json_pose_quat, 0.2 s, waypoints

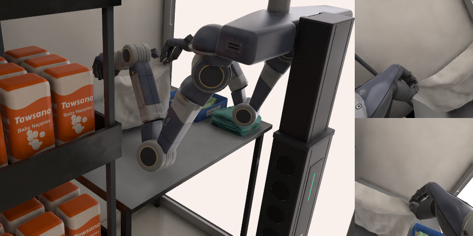R 517 -44 1072, 42 25 -87, 90 -3 43, 0, tips 16 45 122, 21 56 126, 4 54 124, -13 50 122, -28 52 109. L 515 232 1069, 44 -5 -90, -89 9 -45, 0, tips 17 -45 122, 22 -56 125, 4 -55 124, -13 -51 122, -27 -53 109. Base. Camera -556 1014 1560, 61 -66 -44, -71 -70 6
{"right": {"position": [0.517, -0.044, 1.072], "rotation": [0.065, 0.674, 0.694, 0.244], "gripper": 0.000, "thumb": [0.016, 0.045, 0.122], "index": [0.021, 0.056, 0.126], "middle": [0.004, 0.054, 0.124], "ring": [-0.013, 0.050, 0.122], "little": [-0.028, 0.052, 0.109]}, "left": {"position": [0.515, 0.232, 1.069], "rotation": [0.153, -0.652, 0.723, -0.170], "gripper": 0.000, "thumb": [0.017, -0.045, 0.122], "index": [0.022, -0.056, 0.125], "middle": [0.004, -0.055, 0.124], "ring": [-0.013, -0.051, 0.122], "little": [-0.027, -0.053, 0.109]}, "base": [0.000, 0.000, 0.000]}

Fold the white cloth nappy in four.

{"right": {"position": [0.494, -0.044, 1.058], "rotation": [0.052, 0.676, 0.698, 0.230], "thumb": [0.017, 0.059, 0.116], "index": [0.020, 0.043, 0.120], "middle": [0.004, 0.050, 0.123], "little": [-0.028, 0.053, 0.109]}, "left": {"position": [0.492, 0.232, 1.055], "rotation": [0.138, -0.656, 0.726, -0.155], "thumb": [0.017, -0.056, 0.117], "index": [0.020, -0.045, 0.121], "middle": [0.004, -0.051, 0.123]}}
